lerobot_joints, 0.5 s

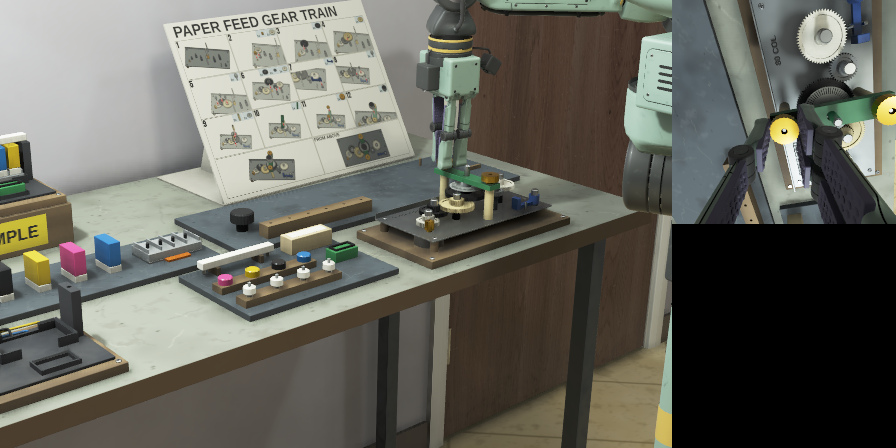R joints 65 114 -73 119 -61 92 160, 609 6 109, 0 0 -100, -98 21 0, 23. Torso joints 553. Base. Camera -506 1156 570, 72 -61 -34, -64 -77 1
{"j1.pos": 65.4, "j2.pos": 113.8, "j3.pos": -73.3, "j4.pos": 119.4, "j5.pos": -61.3, "j6.pos": 91.9, "j7.pos": 160.0, "grip.pos": 19, "t1.pos": 553.0, "forward.pos": 0.0, "left.pos": 0.0, "turn_left.pos": 0.0}

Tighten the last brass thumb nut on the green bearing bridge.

{"j1.pos": 64.0, "j2.pos": 109.1, "j3.pos": -70.8, "j4.pos": 119.2, "j5.pos": -63.6, "j6.pos": 96.1, "j7.pos": 134.3, "grip.pos": 32, "t1.pos": 553.0, "forward.pos": 0.0, "left.pos": 0.0, "turn_left.pos": 0.0}
